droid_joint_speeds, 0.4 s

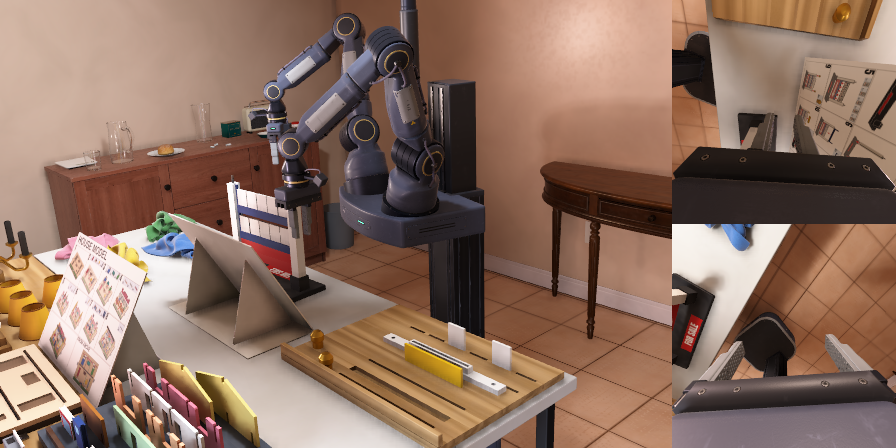R joints 4 -6 -30 120 -24 56 10, 269 -412 297, 0 0 -100, -52 -85 0, 110. L joints 15 24 18 113 143 -50 137, 409 232 231, 0 0 -100, 94 34 0, 26. Torso joints 587. Base. Camera 865 1778 737, -32 -90 -29, -93 35 -7

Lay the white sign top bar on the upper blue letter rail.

[0.00, 0.00, 0.00, 0.00, 0.00, 0.00, 0.00, 0.00, 0.57, -0.16, -0.16, 0.14, 0.02, 0.28, -0.69, 0.76, 0.000, 0.000, 0.000, 0.000]
